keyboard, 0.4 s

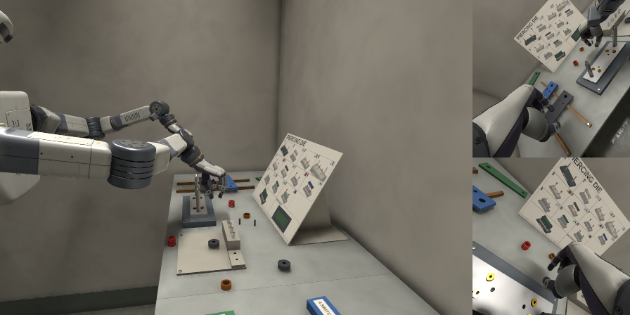R -71 351 972, 7 100 -5, 98 -6 18, 6, tips 15 31 123, 16 62 125, 6 44 73, -10 40 65, -21 39 58. L -232 266 1251, 0 100 0, -98 0 18, 11, tips 15 -28 124, 15 -66 125, 6 -43 74, -10 -40 66, -21 -39 59. Base. Camera 1209, 0 22 98, 100 0 0

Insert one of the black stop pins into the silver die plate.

R> d60 f1 s51 k2 q1 l1 z3 thumb 0 -4 2 index 0 5 2 middle 0 0 2 ring 0 0 2 little 0 0 2 L> x1
